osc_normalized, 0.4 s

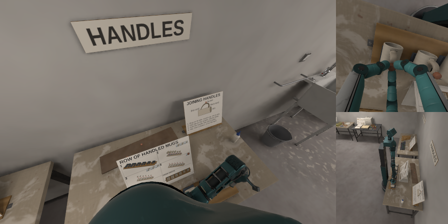R 132 -422 123, -2 3 -100, 28 96 3, 11, tips 0 -14 152, 11 6 152, -12 7 152. Base. Head -22 48. Camera 103 -29 892, 62 -25 -74, -37 -93 0

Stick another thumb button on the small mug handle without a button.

[0.002, 0.004, 0.000, 0.000, 0.000, 0.000, 0.76, 0.000, -0.061, 0.018, 0.066, 0.046, 0.031, -0.060, 0.046, 0.025, 0.000, 0.000, 0.000, 0.000, 0.000]
